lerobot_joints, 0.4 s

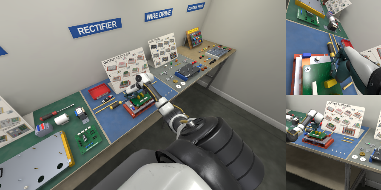R joints 21 28 87 61 -82 -51, 510 -308 80, 5 7 -100, 60 79 9, 0, tips 16 35 106, 19 57 107, 6 44 68, -10 40 59, -22 40 54. Torso joints 447. Base. Head -39 48. Camera 54 -56 698, 52 -42 -75, -63 -77 0
{"j1.pos": 20.9, "j2.pos": 28.1, "j3.pos": 87.5, "j4.pos": 60.5, "j5.pos": -82.3, "j6.pos": -50.9, "grip.pos": 0, "thumb_x.pos": 16.1, "thumb_y.pos": 35.3, "thumb_z.pos": 106.3, "index_x.pos": 18.5, "index_y.pos": 57.2, "index_z.pos": 107.2, "middle_x.pos": 6.5, "middle_y.pos": 43.6, "middle_z.pos": 68.3, "ring_x.pos": -10.0, "ring_y.pos": 40.3, "ring_z.pos": 59.3, "little_x.pos": -21.5, "little_y.pos": 40.1, "little_z.pos": 53.7, "t1.pos": 447.4, "forward.pos": 0.0, "left.pos": 0.0, "turn_left.pos": 0.0, "pan.pos": -39.3, "tilt.pos": 48.0}

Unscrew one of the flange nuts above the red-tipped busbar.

{"j1.pos": 17.3, "j2.pos": 28.0, "j3.pos": 92.1, "j4.pos": 55.9, "j5.pos": -77.3, "j6.pos": -41.2, "grip.pos": 8, "thumb_x.pos": 18.6, "thumb_y.pos": 30.2, "thumb_z.pos": 106.8, "index_x.pos": 17.6, "index_y.pos": 63.0, "index_z.pos": 108.4, "middle_x.pos": 5.7, "middle_y.pos": 43.9, "middle_z.pos": 73.2, "ring_x.pos": -10.0, "ring_y.pos": 40.6, "ring_z.pos": 65.2, "little_x.pos": -21.4, "little_y.pos": 39.0, "little_z.pos": 57.8, "t1.pos": 447.3, "forward.pos": 0.0, "left.pos": 0.0, "turn_left.pos": 0.0, "pan.pos": -39.2, "tilt.pos": 48.0}
